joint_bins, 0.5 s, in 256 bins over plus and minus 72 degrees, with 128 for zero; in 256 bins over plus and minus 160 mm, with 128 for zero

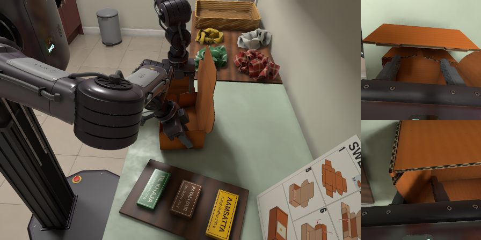R joints 87 31 -112 110 -60 -40 164, 490 -91 33, 50 1 -87, 0 100 1, 39. L joints 102 27 -114 100 -70 6 71, 470 106 83, 2 0 -100, 100 0 2, 77. Torso joints 735. Base. Camera 420 -657 641, 6 73 -68, 100 -6 1

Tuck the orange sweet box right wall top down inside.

128 131 127 129 130 128 125 18 128 128 128 128 128 128 128 180 128 128 128 128
